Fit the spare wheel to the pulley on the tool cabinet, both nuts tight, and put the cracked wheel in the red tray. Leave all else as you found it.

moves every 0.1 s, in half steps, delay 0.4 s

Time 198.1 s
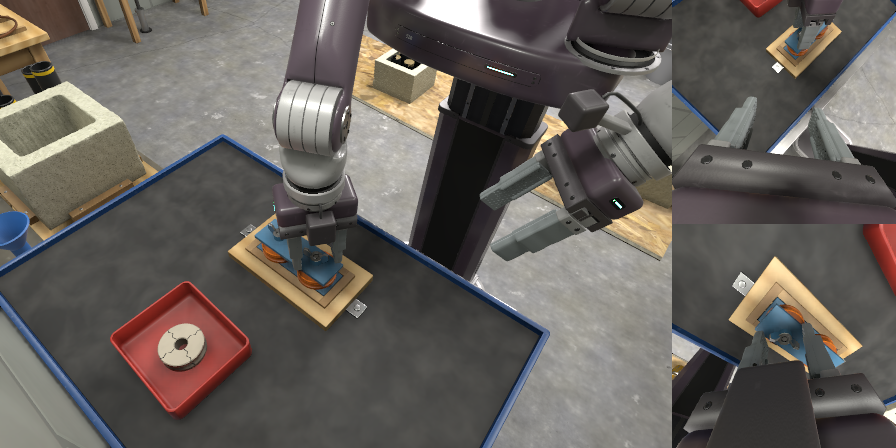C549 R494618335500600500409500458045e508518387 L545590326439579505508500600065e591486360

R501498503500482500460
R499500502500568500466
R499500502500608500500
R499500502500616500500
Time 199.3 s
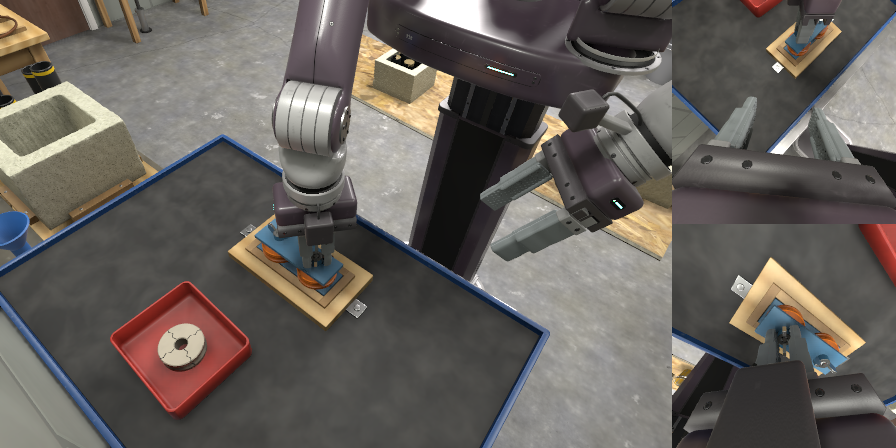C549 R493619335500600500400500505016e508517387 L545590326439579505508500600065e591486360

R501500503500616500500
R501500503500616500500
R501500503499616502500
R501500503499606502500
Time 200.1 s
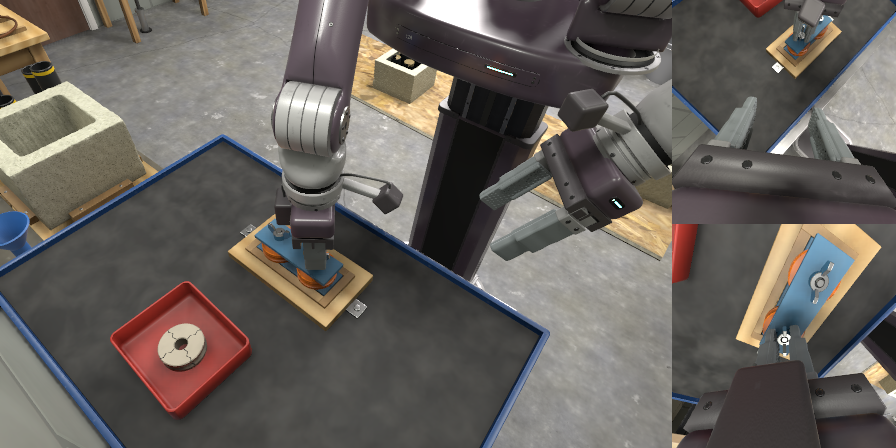C549 R493619335500600500523500597016e509518387 L545590326439579505508500600065e591486360

R501498503498452499530
R501498503498402499500
R499498502501386498500
R499498502501386498500
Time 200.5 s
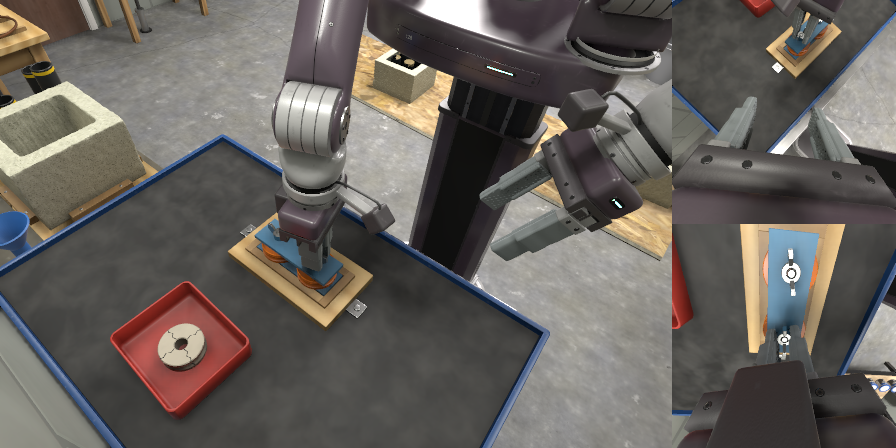C549 R493619335500600500541500591016e508518387 L545590326439579505508500600065e591486360

R499498502498384499500
R500498504498384499500
R500498504500386500500
R499498502500386500500
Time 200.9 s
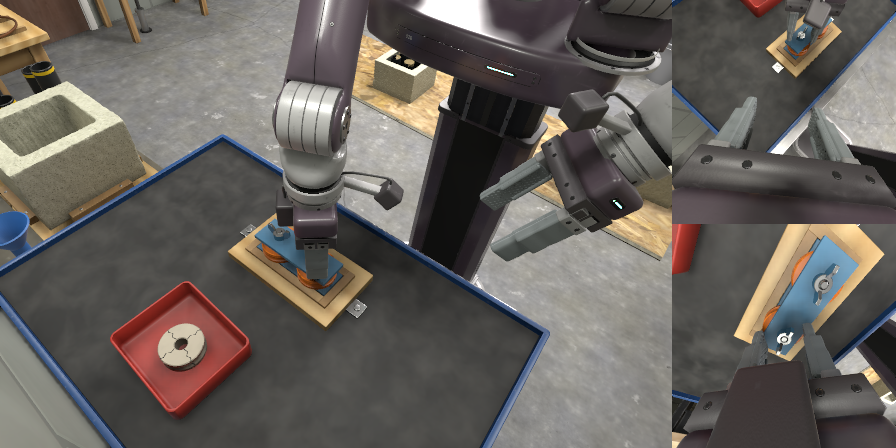C549 R493619335500600500474500597046e508518387 L545590326439579505508500600065e591486360

R499498502501386498500
R501498503501386498500
R501498503498386499500
R500498504498384499500
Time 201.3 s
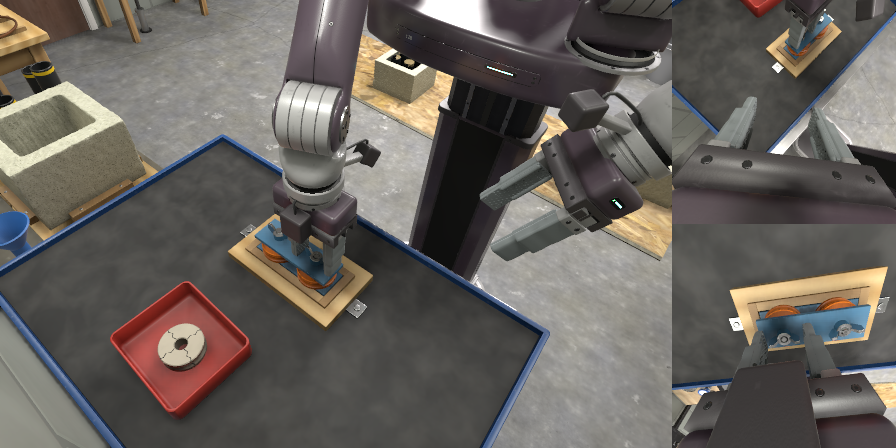C549 R493619335500600500409500541046e509517387 L545590326439579505508500600065e591486360

R498498504500386500500
R499498502500386500500
R501500503500386500500
R501500503500402500460
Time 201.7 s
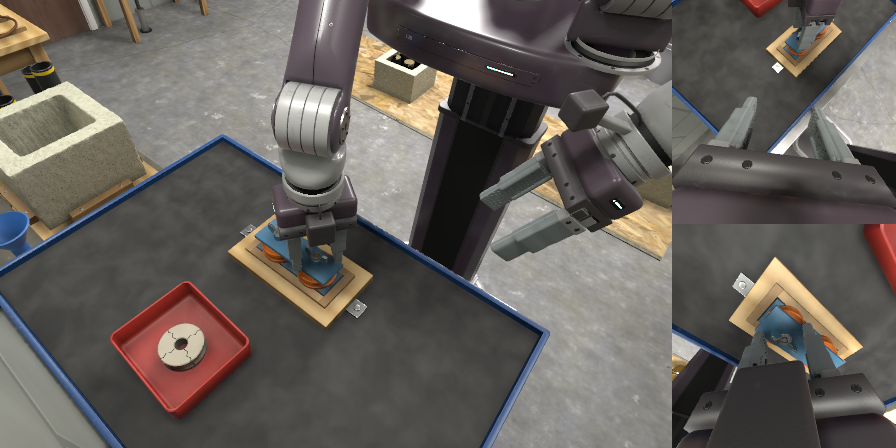C549 R494619335500600500410500457046e508517387 L545590326439579505508500600065e591486360

R500498504500482500460
R498496504500568500460
R499498502500608500484
R499498502499616502500
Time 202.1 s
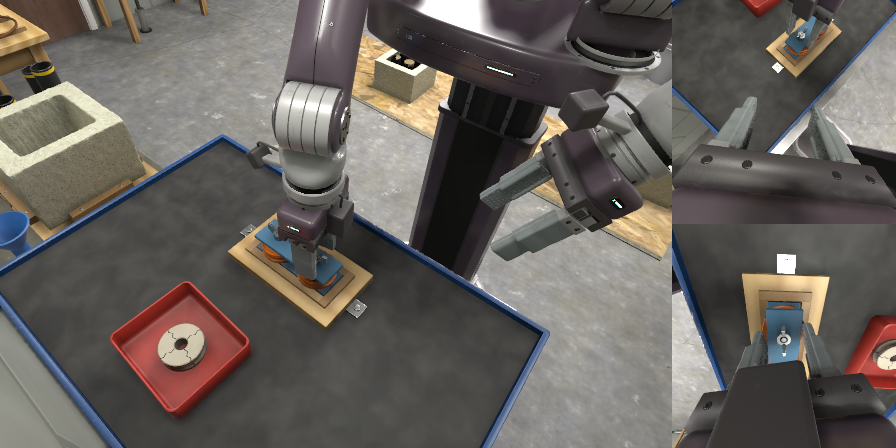C549 R494619335500600500473500404046e509518387 L545590326439579505508500600065e591486360

R499498502499616502500
R499498502500614500500
R501498503500614500500
R501498503499614502500
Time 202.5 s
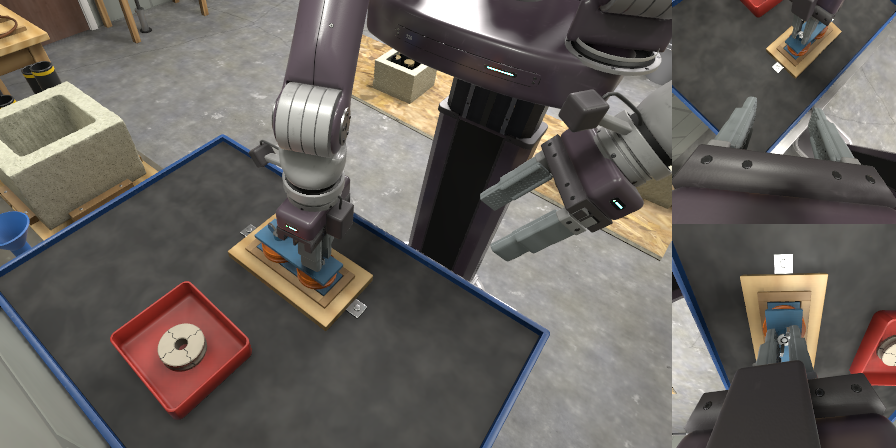C549 R494619335500600500431500427015e508518387 L545590326439579505508500600065e591486360

R501498503501614503500
R501498503502614501500
R501498503499614502500
R501498503499616502500
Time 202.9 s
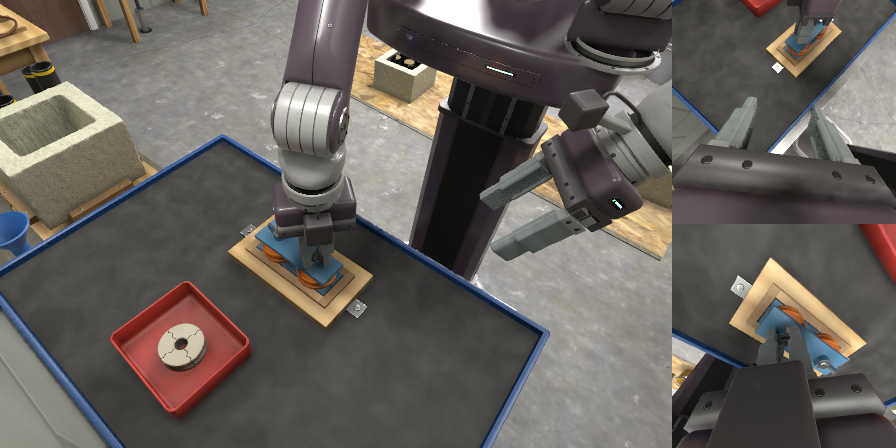C549 R493619335500600500400500506015e508518387 L545590326439579505508500600065e591486360

R501498503500616500500
R501498503500614500500
R501498503500614500500
R501498503502600501530
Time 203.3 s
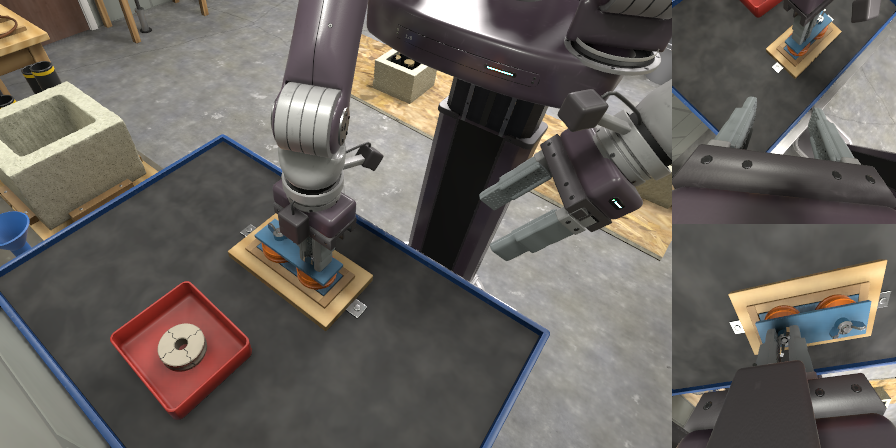C549 R493619335500600500440500580015e508518387 L545590326439579505508500600065e591486360

R501498503502518501500
R501498503500432500500
R500498504498392499500
R498498504498386499500
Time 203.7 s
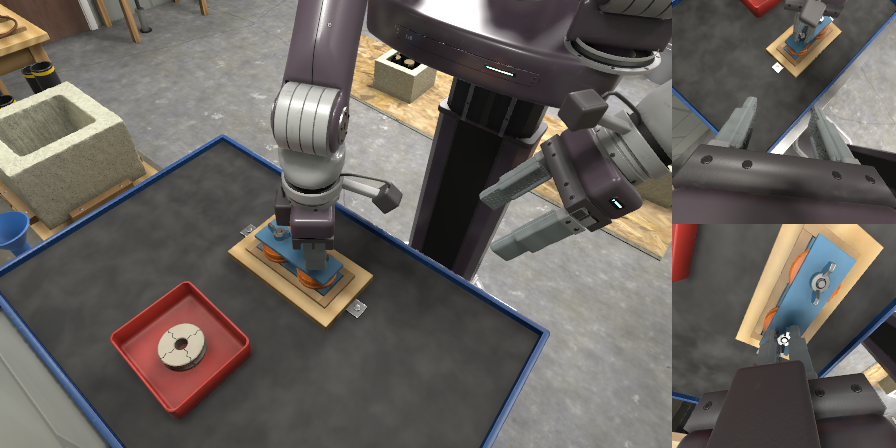C549 R493619335500600500521500598015e508518387 L545590326439579505508500600065e591486360

R499498502500386500500
R499498502500384500500
R501498503501386498500
R500498504501386498500
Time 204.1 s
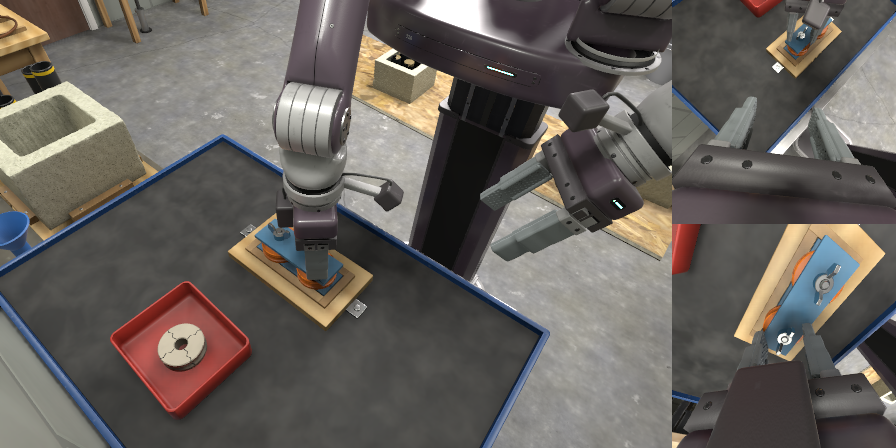C549 R494619335500600500474500597045e508517387 L545590326439579505508500600065e591486360

R498498504498386499500
R499498502498386499500
R501498503500384500500
R501498503500384500500
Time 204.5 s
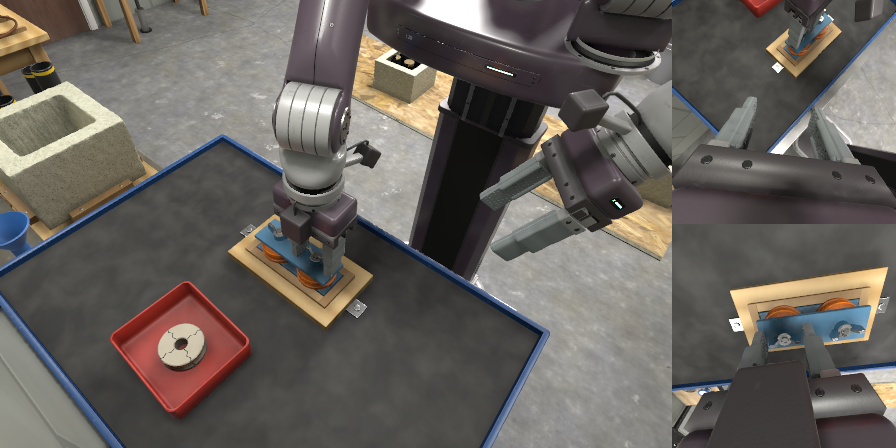C549 R494619335500600500409500542045e508518387 L545590326439579505508500600065e591486360

R501498503500386500500
R498498504500386500500
R498498504501386498500
R501498503501394498500
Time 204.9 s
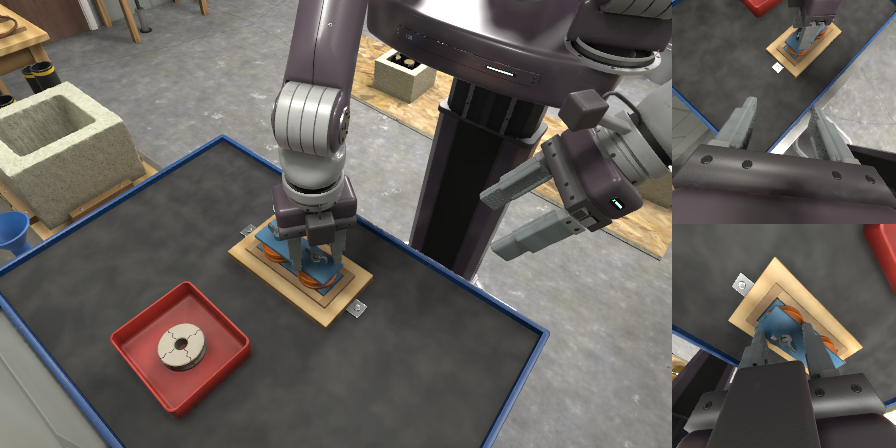C549 R494619335500600500410500457045e509518387 L545590326439579505508500600065e591486360

R501500503498434499500
hold
hold
R498496504500500500500
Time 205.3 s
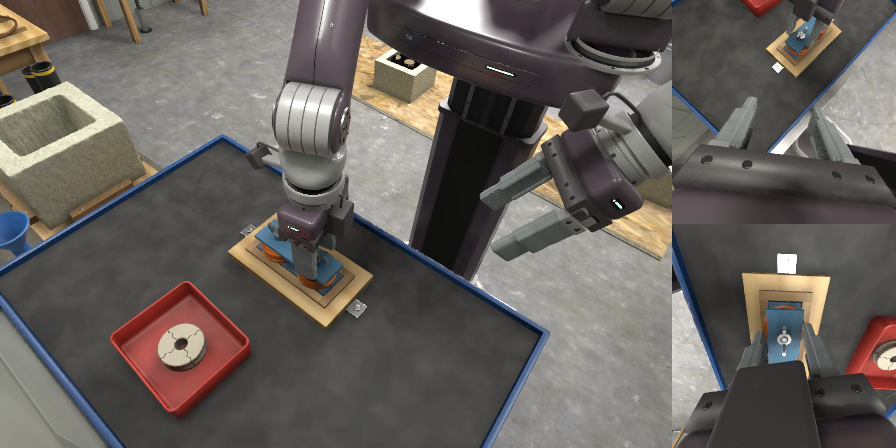C549 R493619335500600501474501404045e508518387 L545590326439579505508500600065e591486360

hold
R499498502
R501500503500508500460
R501498503500548500460
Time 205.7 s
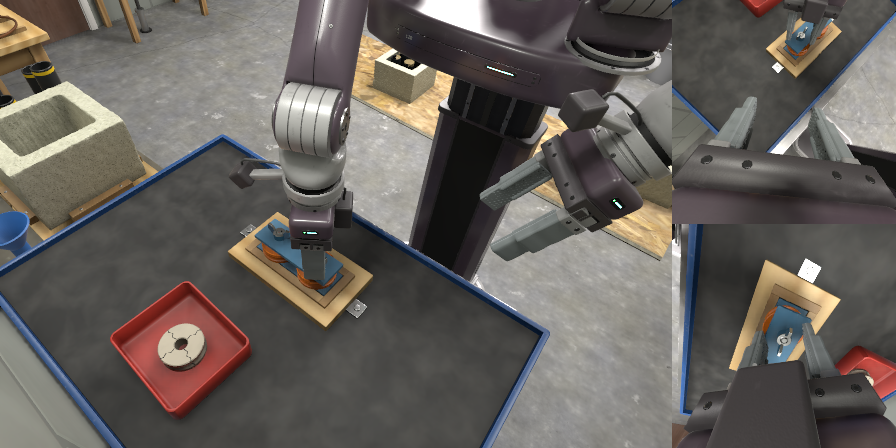C549 R494619335500600500493500400045e508518387 L545590326439579505508500600065e591486360

R501498503499592502475
R501498503499612502500
R501498503500614500500
R501498503500616500500
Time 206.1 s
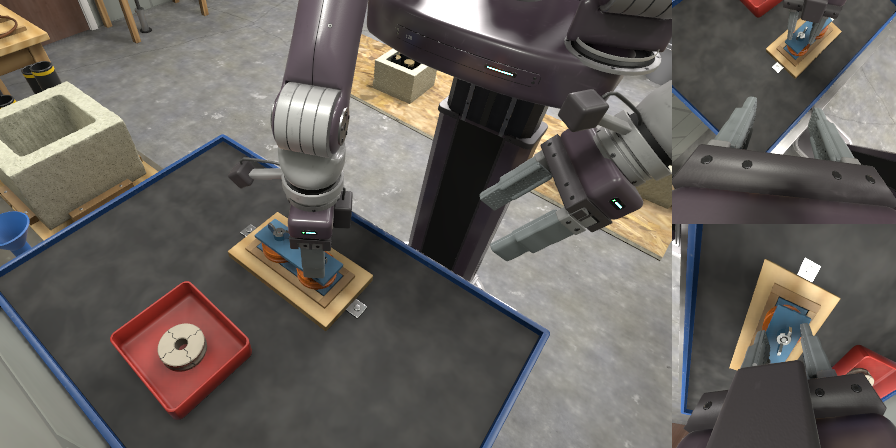C549 R493619335500600500486500401016e508518387 L545590326439579505508500600065e591486360

R501498503502616501500
R501498503502614501500
R501498503499614502500
R499498502499614502500
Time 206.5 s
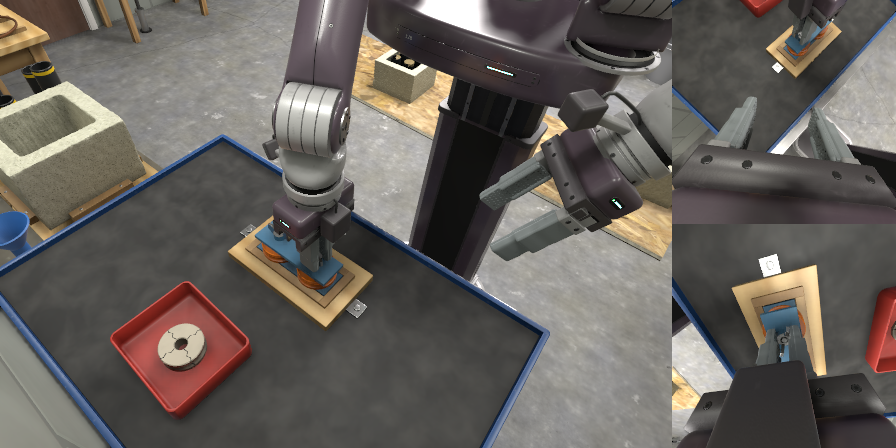C549 R493619335500600500418500443015e508518387 L545590326439579505508500600065e591486360

R499498502500614500500
R499498502500616500500
R499498502499616502500
R499498502499616502500
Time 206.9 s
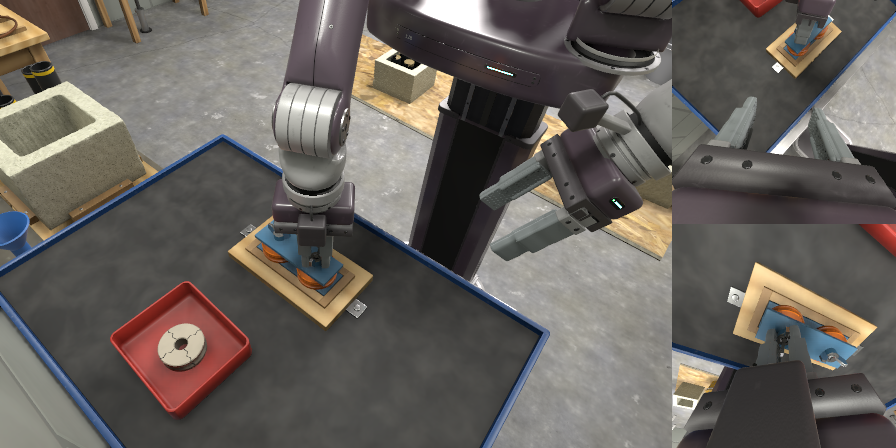C549 R493619335500600500404500527015e509518387 L545590326439579505508500600065e591486360

R501498503500614500500
R501498503500614500500
R500498504502598501530
R500498504500518500500
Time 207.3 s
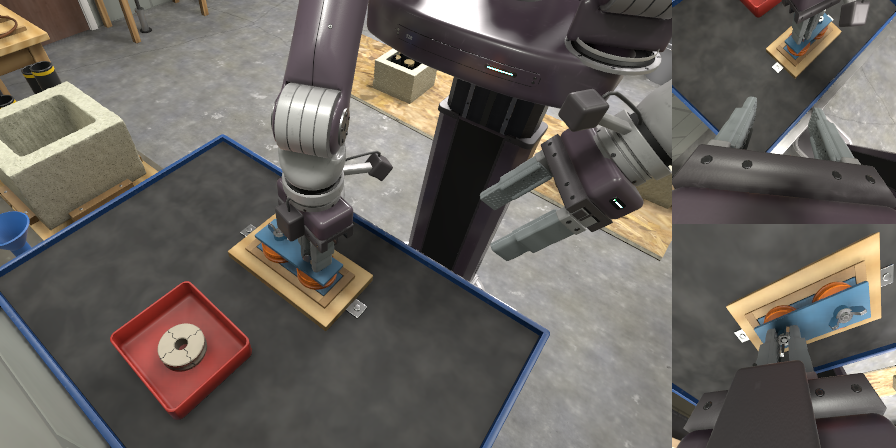C549 R493619335500600500459500591015e508518387 L545590326439579505508500600065e591486360

R501498503500432500500
R499498502500392500500
R499498502500384500500
R500498504498386499500
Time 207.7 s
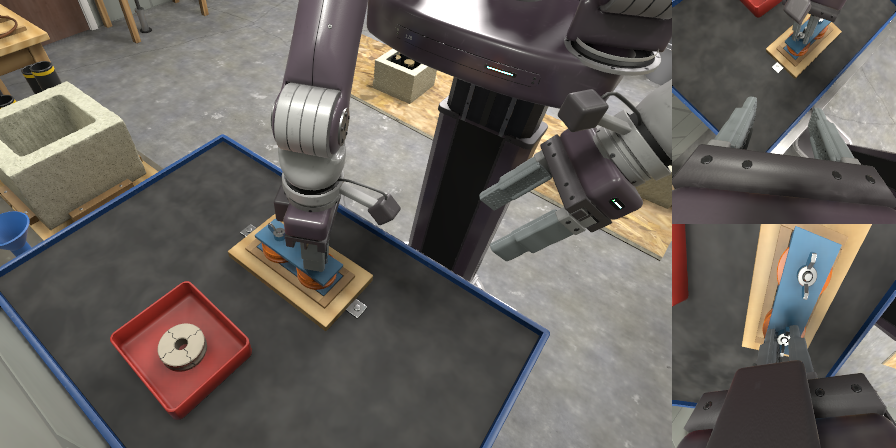C549 R493619335500600500529500596042e508518387 L545590326439579505508500600065e591486360

R500498504499386497500
R499498502501386498500
R499498502500386500500
R500498504500386500500
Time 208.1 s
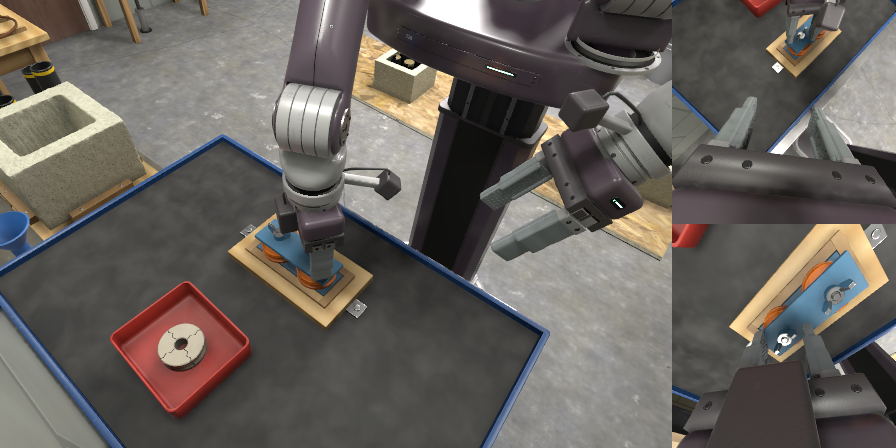C549 R493619335500600500453500588045e509518387 L545590326439579505508500600065e591486360

R500498504500386500500
R501498503498386499500
R501498503499386497500
R499498502500386500500
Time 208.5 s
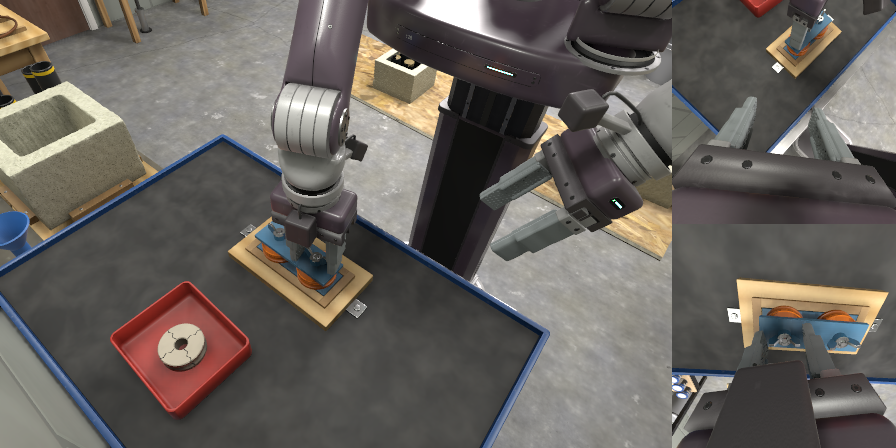C549 R493619335500600500402500521045e508518387 L545590326439579505508500600065e591486360

R499498502500386500500
R501498503500386500500
R500498504498402499460
R500500504500482500460
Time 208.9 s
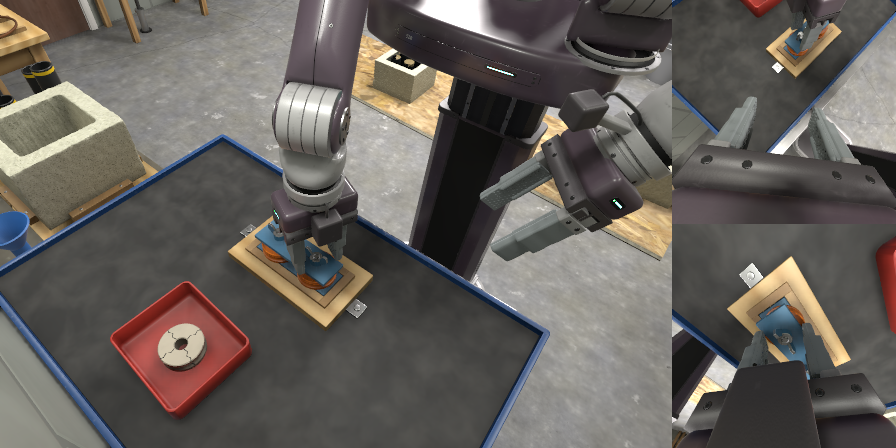C549 R494619335500600500421500439045e508518387 L545590326439579505508500600065e591486360

R499498502500568500460
R499498502500608500484
R499498502500616500500
R499498502499616502500
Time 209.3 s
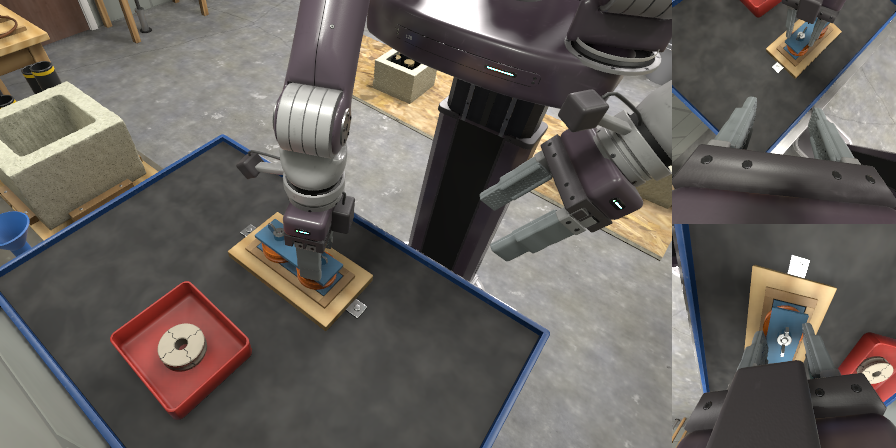C549 R494619335500600500482500402028e509518387 L545590326439579505508500600065e591486360

R499498502501614503500
R499498502502614501500
R501498503500616500500
R500498504499614502500
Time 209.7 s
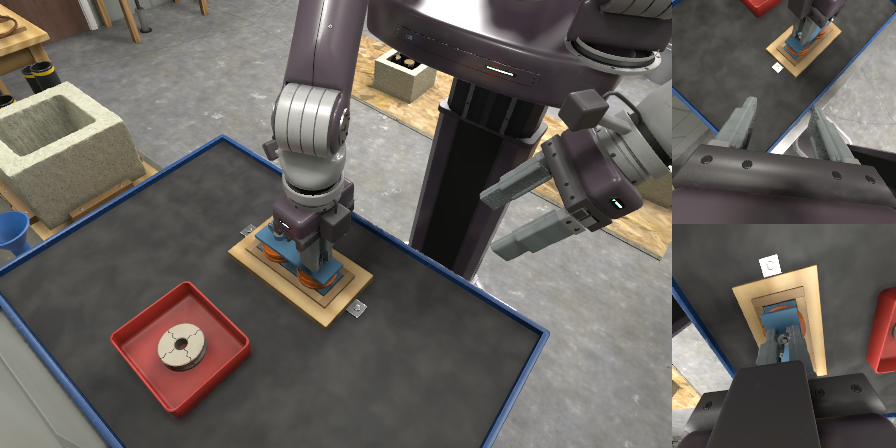C549 R494619335500600500417500444015e508518387 L545590326439579505508500600065e591486360

R500498504499614502500
R500498504499614502500
R501498503502614501500
R501498503502614501500
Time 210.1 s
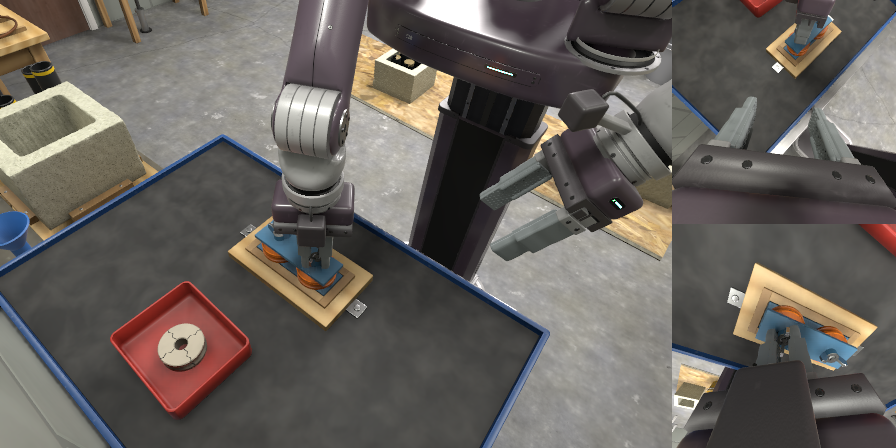C549 R493619335500600500404500527015e508518387 L545590326439579505508500600065e591486360

R501498503499614502500
R501498503499616502500
R501498503500606500500
R501498503500566500500
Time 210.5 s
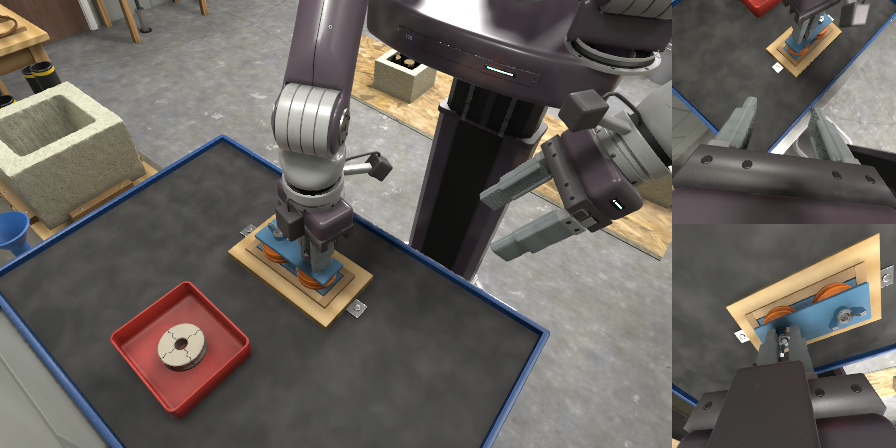C549 R493619335500600500459500591015e508518387 L545590326439579505508500600065e591486360

R501498503500524500500
hold
hold
R501498503500452500530
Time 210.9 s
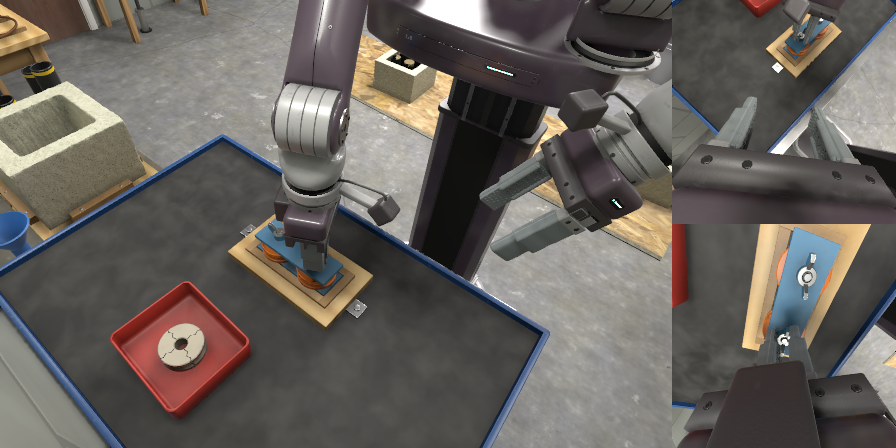C549 R493619335500600500536500593015e508518387 L545590326439579505508500600065e591486360

R501498503500402500500
R501498503500386500500
R499498502501386498500
R498498504501386498500
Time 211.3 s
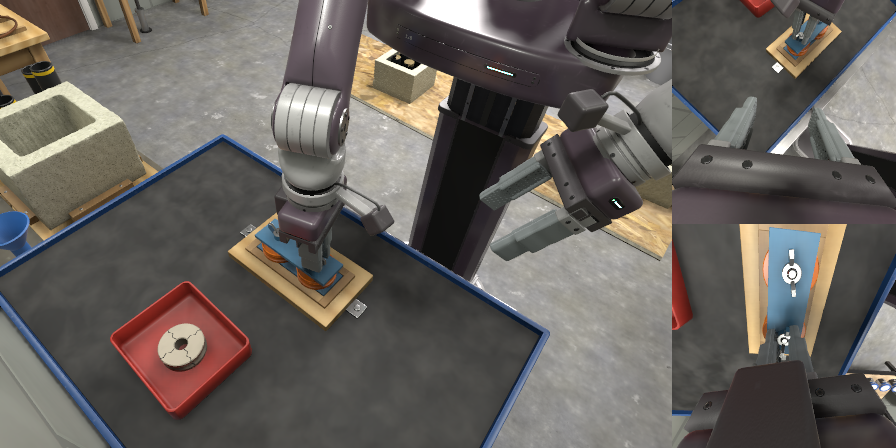C549 R493619335500600500536500593018e508518387 L545590326439579505508500600065e591486360

R498498504498386499500
R500498504498386499500
R501498503500384500500
R501498503500384500500
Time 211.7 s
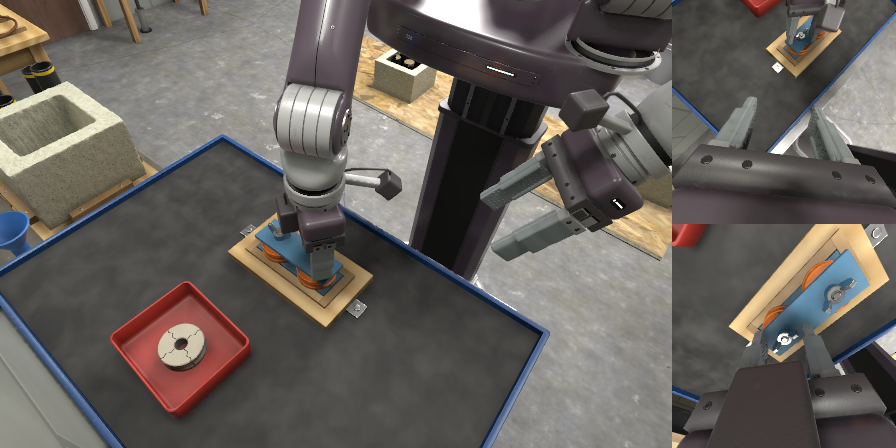C549 R493619335500600500453500588045e508518387 L545590326439579505508500600065e591486360

R499498502501386498500
R498498504501386498500
R500498504498384499500
R500498504498384499500
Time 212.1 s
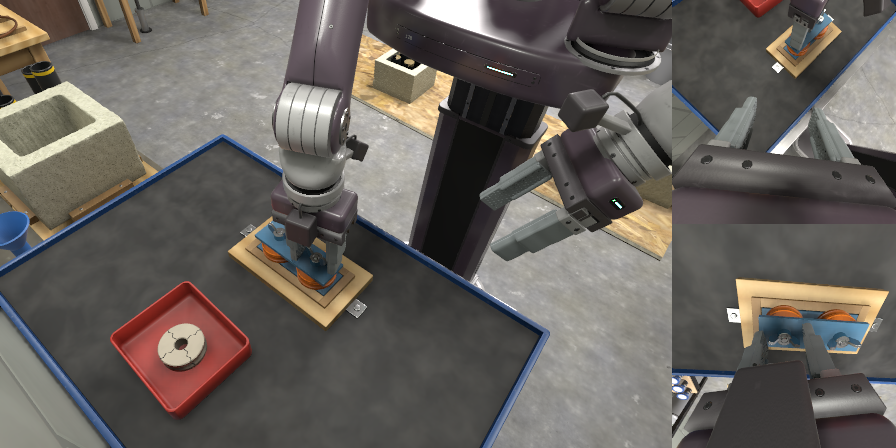C549 R494619335500600500402500521045e509518387 L545590326439579505508500600065e591486360

R499498502500386500500
R499498502500386500500
R501498503500402500460
R501498503500482500460
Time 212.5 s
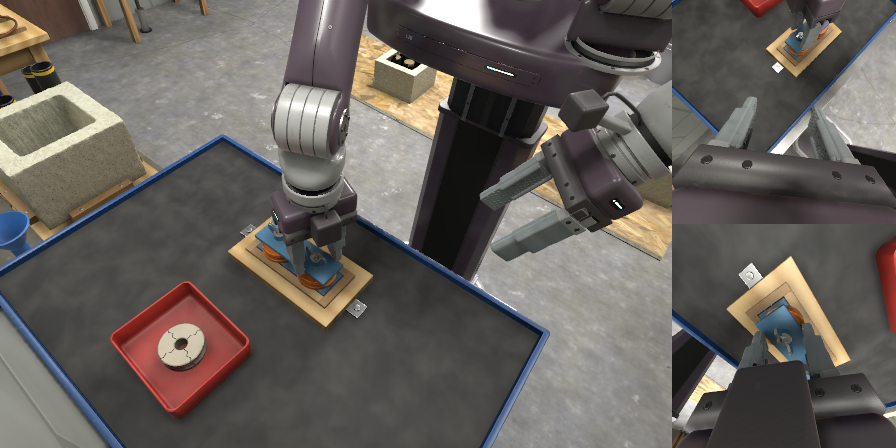C549 R493619335500600500421500438045e508518387 L545590326439579505508500600065e591486360

R501498503500568500475
R501498503500608500500
R501498503499616502500
R500498504499614502500
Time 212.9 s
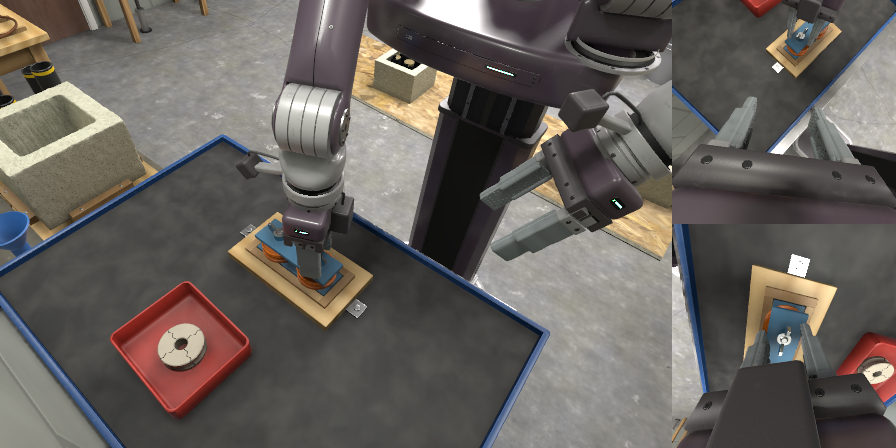C549 R493619335500600500482500402016e509518387 L545590326439579505508500600065e591486360

R500498504500616500500
R501498503500616500500
R499498502500614500500
R499498502500614500500
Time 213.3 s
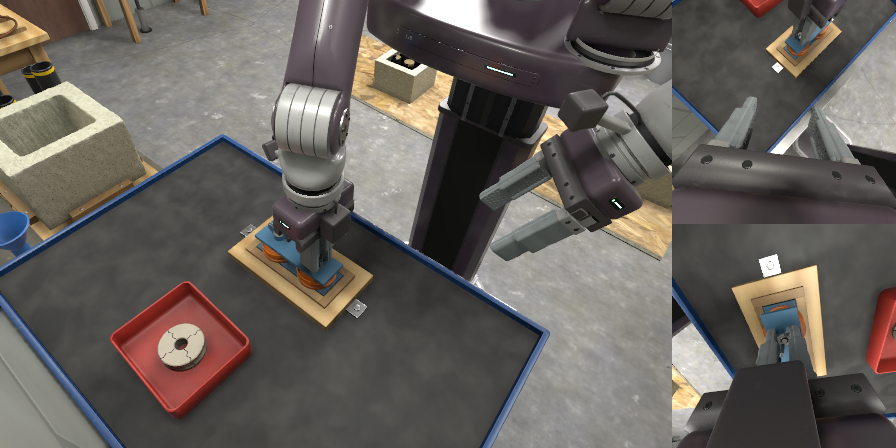C549 R493619335500600500418500443015e509518387 L545590326439579505508500600065e591486360

R501498503502616501500
R501498503502614501500
R501498503501614503500
R501498503499614502500
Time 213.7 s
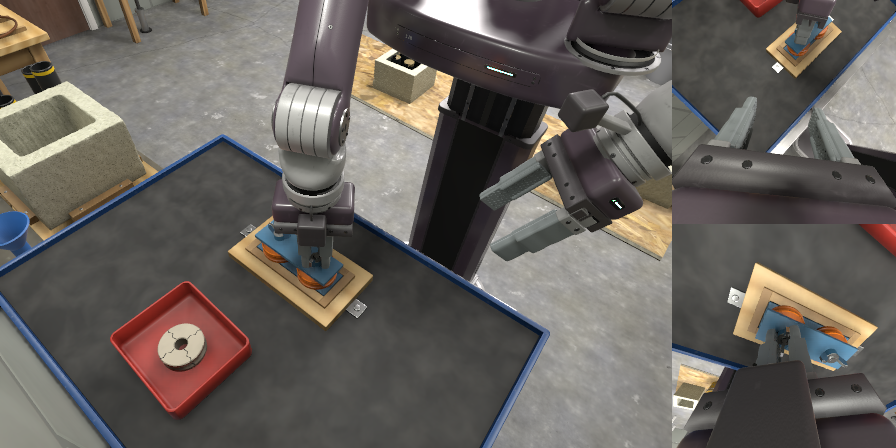C549 R493619335500600500404500527015e508518387 L545590326439579505508500600065e591486360

R501498503499614502500
R501498503500616500500
R501498503500600500530
R501498503500518500500
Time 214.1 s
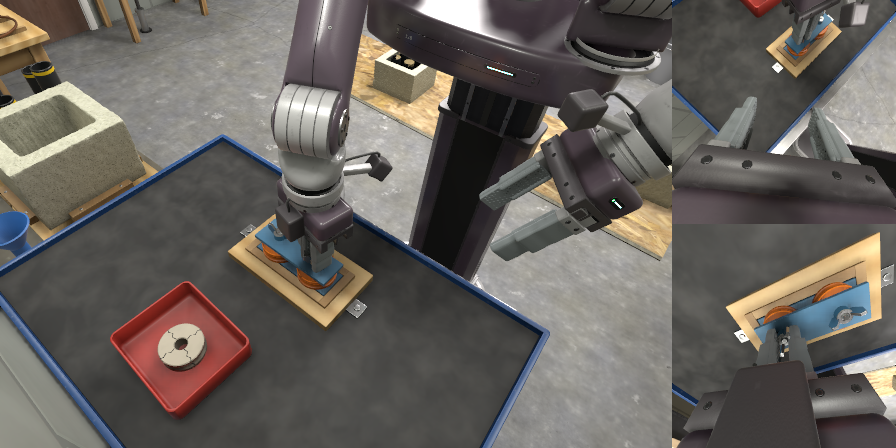C549 R493619335500600500459500591015e508518387 L545590326439579505508500600065e591486360

R499498502500432500500
R498500504500392500500
R500500504500384500500
R501498503499386497500
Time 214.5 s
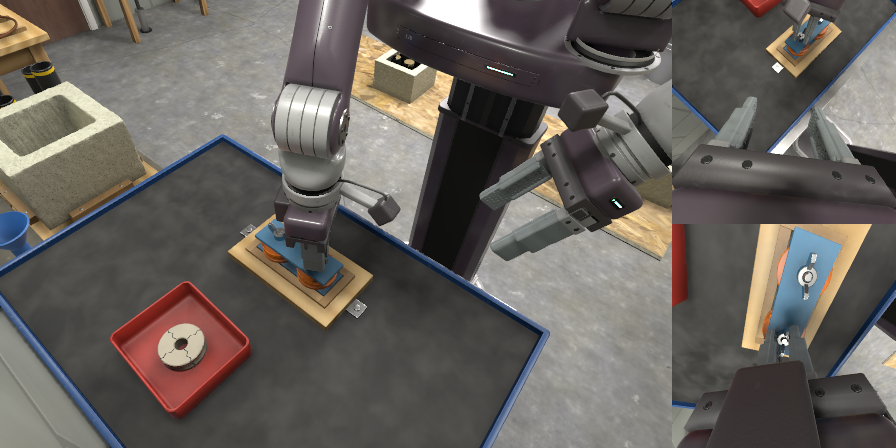C549 R494619335500600500530500596039e508518387 L545590326439579505508500600065e591486360

R499496502499384497500
R498498504500386500500
R500498504500386500500
R501498503500386500500
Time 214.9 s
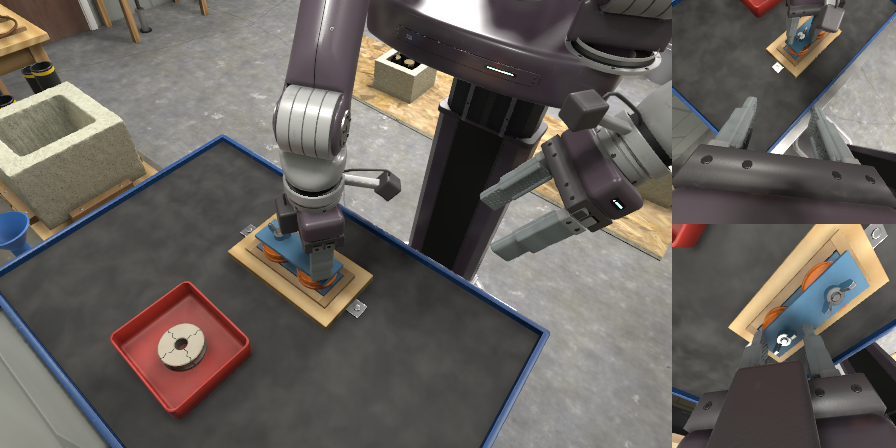C549 R494620335500600500453500589045e508518387 L545590326439579505508500600065e591486360

R499498502498386499500
R499498502499386497500
R500498504501386498500
R500498504500386500500
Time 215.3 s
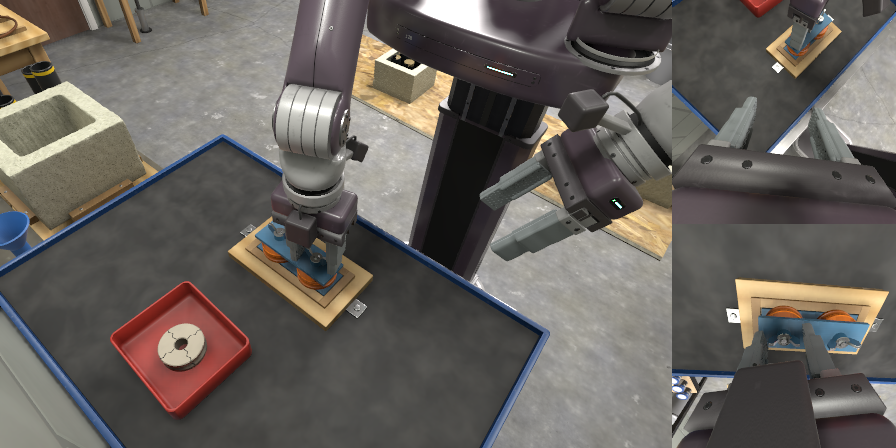C549 R493619335500600500402500521045e509518387 L545590326439579505508500600065e591486360

R501498503500386500500
R499498502498386499500
R499498502498394499500
R500498504500434500500
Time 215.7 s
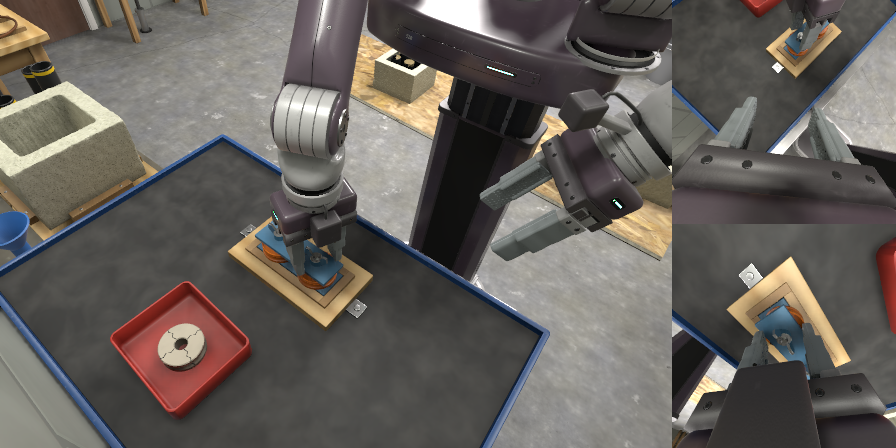C549 R493619335500600500421501439045e508518387 L545590326439579505508500600065e591486360

R501498503500476500500
hold
hold
R498498504500550500460
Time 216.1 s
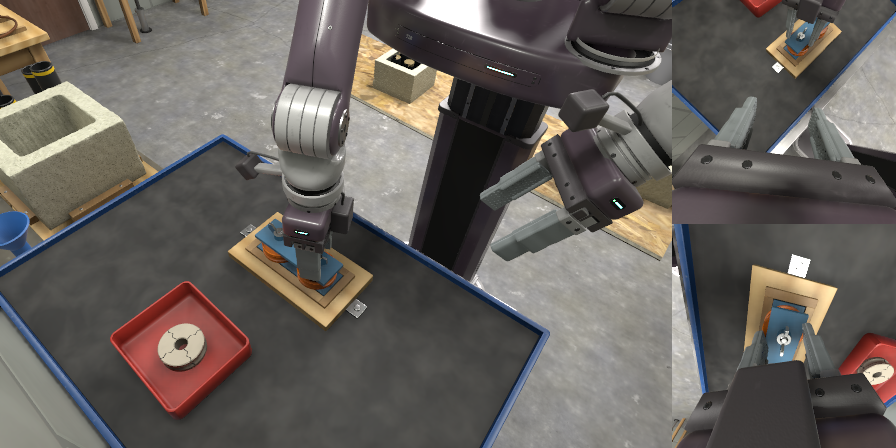C549 R493619335500600500489500401045e508518387 L545590326439579505508500600065e591486360

R498498504500598500460
R501498503499612502466
R501498503499612502500
R501498503500614500500
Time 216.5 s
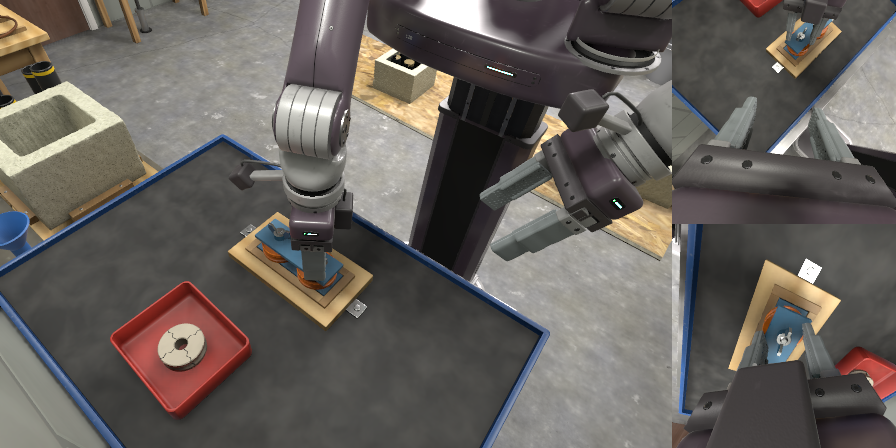C549 R494619335500600500488500401045e508518387 L545590326439579505508500600065e591486360

R501498503500616500500
R501498503500614500500
R501498503500614500500
R499498502500614500500
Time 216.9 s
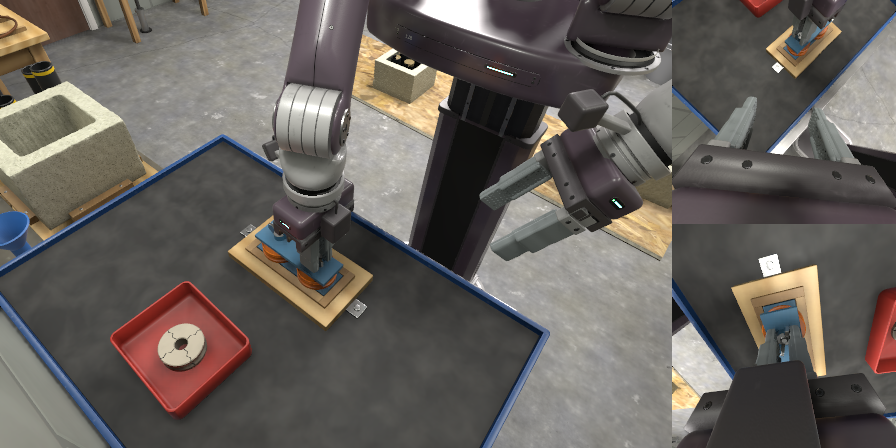C549 R493619335500600500418500443015e508518387 L545590326439579505508500600065e591486360

R499498502502614501500
R499498502502614501500
R499498502499610502500
R499498502499594502500
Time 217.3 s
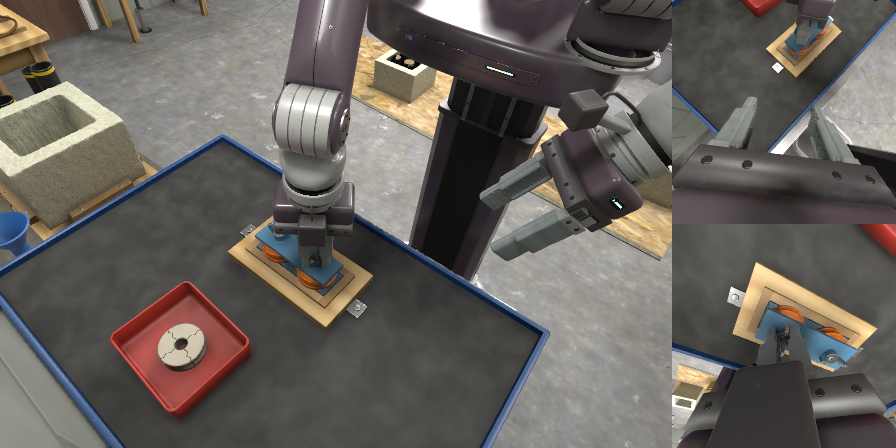C549 R493620335500600500403500526015e508518387 L545590326439579505508500600065e591486360

R500498504499576502500
R500498504500568500500
R500498504500564500500
R500498504500550500500
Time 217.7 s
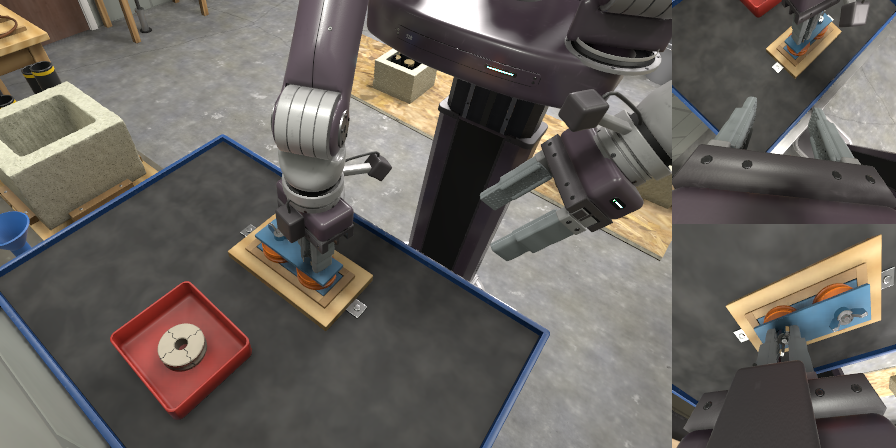C549 R493620335500600500454500589015e508518387 L545590326439579505508500600065e591486360

R500498504500532500500
R500498504500522500500
R500498504500522500500
R500498504500522500500
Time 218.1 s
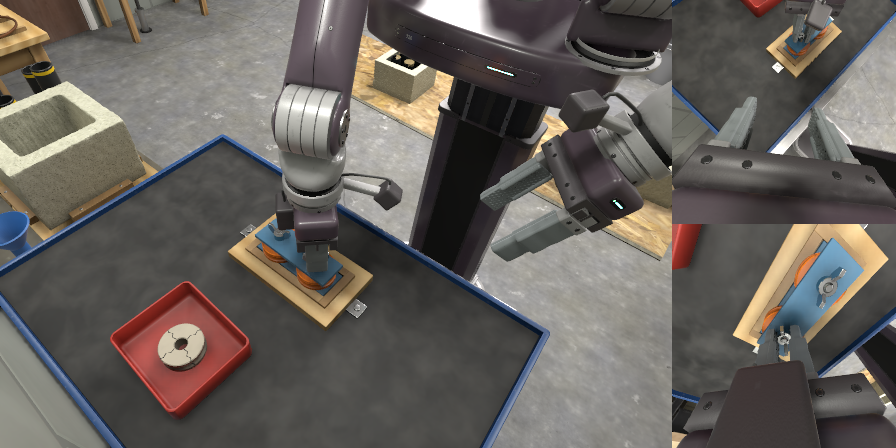C549 R494620335500600500502500600017e508518387 L545590326439579505508500600065e591486360

R498498504502524501500
R498498504502538501500
R500498504500556500500
R500498504500566500500
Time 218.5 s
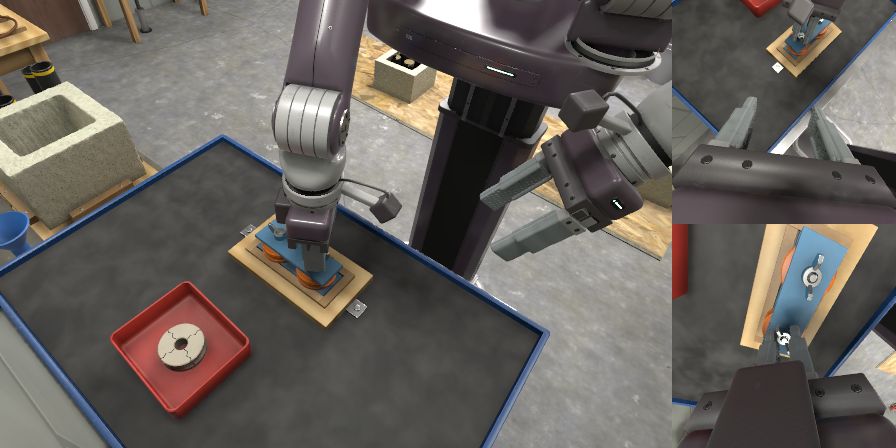C549 R494620335500600500521500598016e508518387 L545590326439579505508500600065e591486360

R500498504500566500500
R500498504502550501500
R500498504502536501500
R501498503500494500500
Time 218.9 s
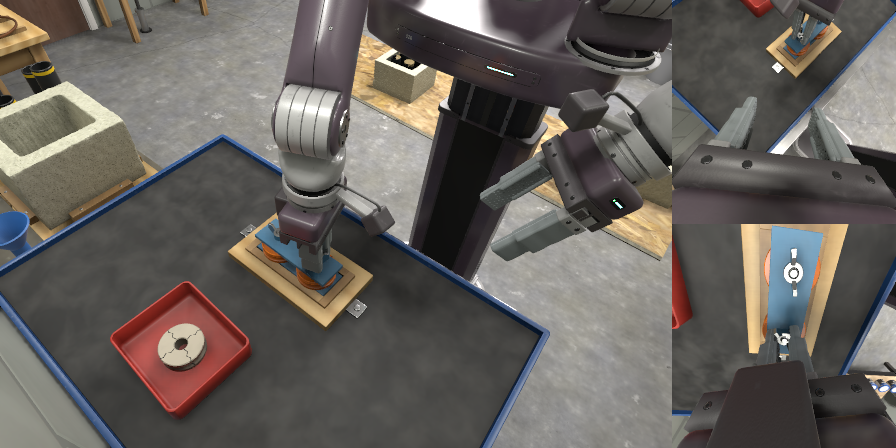C549 R493620335500600500551500586016e508518387 L545590326439579505508500600065e591486360

hold
hold
hold
hold
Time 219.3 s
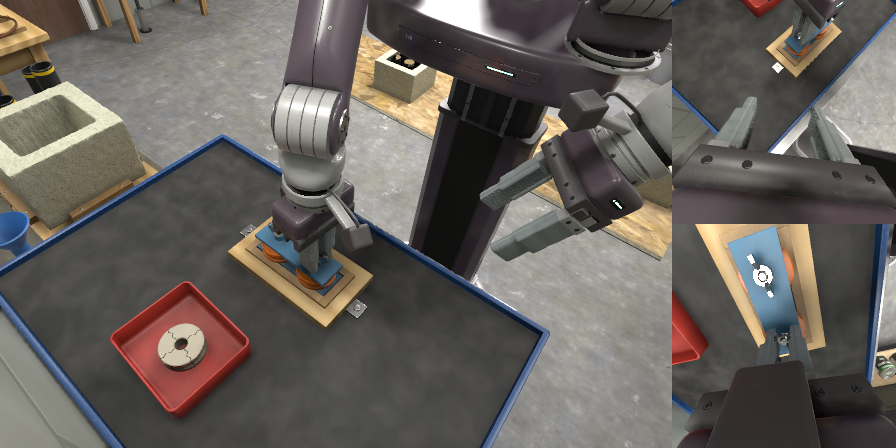C549 R493620335500600500573500568016e508518387 L545590326439579505508500600065e591486360

R499498502498498499530
hold
R498498504500500500500
R500498504
R501494503
